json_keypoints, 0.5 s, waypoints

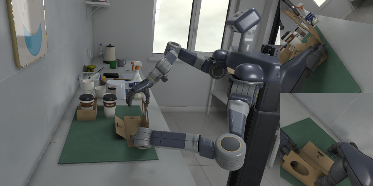R 524 57 155, 6 3 -100, 93 36 7, 73, tips 14 3 124, 21 91 125, 4 91 125, -12 91 122, -27 92 108. L 477 220 -26, 4 -20 -98, -14 97 -20, 31, tips 55 -104 74, 27 -144 96, 4 -155 99, -18 -145 97, -40 -123 85. Base. Camera 437 1084 584, 8 -94 -33, -99 -10 6
{"right": {"points": [516.7, 53.6, 275.1, 480.9, 40.3, 152.2, 567.4, 73.2, 158.5], "thumb": [14.4, 3.0, 124.2], "index": [21.0, 90.6, 125.4], "middle": [4.0, 91.0, 124.8], "ring": [-12.4, 91.0, 121.8], "little": [-27.5, 91.7, 108.3]}, "left": {"points": [472.6, 243.9, 91.4, 473.6, 244.6, -31.2, 480.9, 195.5, -21.0], "thumb": [55.4, -103.8, 74.1], "index": [26.8, -143.9, 96.0], "middle": [4.1, -155.2, 99.1], "ring": [-17.7, -145.2, 97.4], "little": [-39.8, -122.6, 84.9]}, "base": [0.0, 0.0, 0.000]}

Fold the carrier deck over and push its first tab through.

{"right": {"points": [599.8, 73.4, 244.4, 548.6, 53.7, 128.4, 633.1, 86.1, 121.1], "thumb": [14.1, 4.7, 124.2], "index": [21.0, 90.7, 125.3], "middle": [4.1, 91.2, 124.9], "ring": [-12.4, 91.2, 121.8], "little": [-27.4, 92.3, 108.3]}, "left": {"points": [472.8, 241.6, 88.3, 472.5, 244.4, -33.9, 479.3, 198.6, -25.9], "thumb": [56.2, -104.2, 74.2], "index": [26.9, -140.7, 99.7], "middle": [5.4, -150.7, 104.9], "ring": [-17.5, -144.5, 97.2], "little": [-39.4, -122.8, 85.6]}, "base": [0.0, 0.1, 0.000]}
